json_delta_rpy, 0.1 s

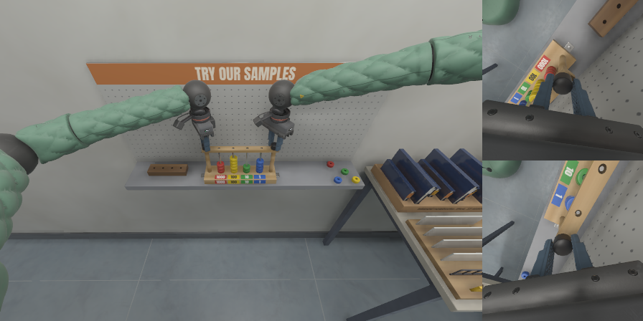R 735 -136 177, 0 0 -100, 79 62 0, 29. L 737 133 177, 0 0 -100, 90 44 0, 29. Base. Head 0 44. Camera 148 -1 669, 72 -1 -70, -1 -100 0

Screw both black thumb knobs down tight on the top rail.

{"right": {"position": {"x": 0.2, "y": 0.5, "z": 0.0}, "rotation": {"roll": 0.1, "pitch": 0.0, "yaw": -11.2}, "grip": 0.23}, "left": {"rotation": {"roll": 0.0, "pitch": 0.1, "yaw": -11.2}, "grip": 0.23}}
